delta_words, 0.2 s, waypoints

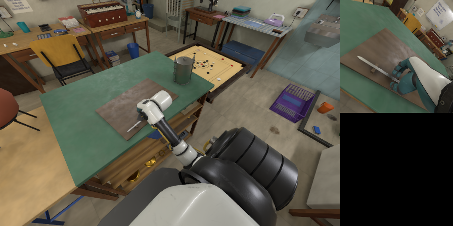R -121 559 409, -4 100 3, -76 -5 64, 24, tips 15 27 125, 23 66 126, 6 66 125, -10 40 66, -21 39 60. Base. Camera 586, 2 79 62, 100 -3 0

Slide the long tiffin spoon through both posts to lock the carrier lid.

R right 0 close 12t500507499i500494499m500495500r500500500l500500500 B500500500
